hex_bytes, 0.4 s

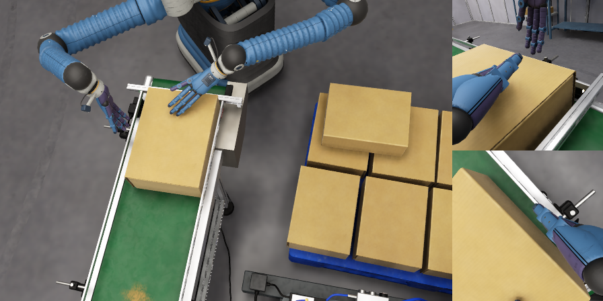R -443 1427 722, 89 41 -19, -42 91 1, 31, tips 62 120 83, 27 161 111, 4 172 118, -19 162 112. L -283 1533 886, -49 82 30, 60 6 80, 31, tips 62 -120 84, 27 -161 111, 4 -172 118, -16 -164 110. Camera 2343, -9 92 37, 100 10 0

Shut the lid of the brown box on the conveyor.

81F81982C800800800BB88008008008008008008008008008008008008A37F171C85E8B36F9BB78008008008008008008008008007F380D813
